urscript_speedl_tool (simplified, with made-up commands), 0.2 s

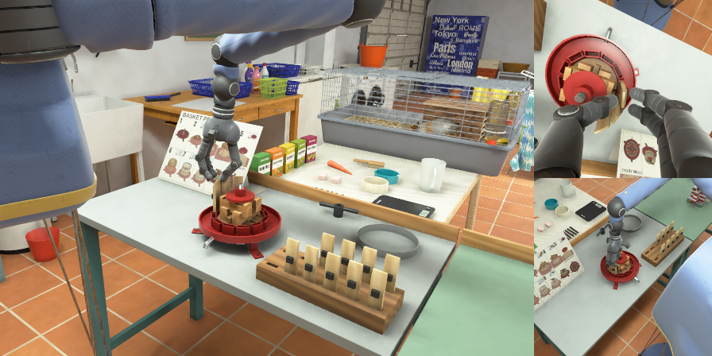R -132 425 1181, -9 100 2, -94 -9 32, 18, tips 0 -20 177, 15 20 178, -15 20 178. Base. Camera 1415, 1 34 94, 100 -4 0

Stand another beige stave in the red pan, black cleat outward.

speedl(in_tool([0.091, -0.115, -0.102, 0.04, 0.06, -0.56]), a=5)
rq_move(217)
set_thumb([0.000, 0.000, 0.000])
set_index([0.000, 0.000, 0.000])
set_middle([0.000, 0.000, 0.000])
set_base([0.000, 0.000, 0.00])
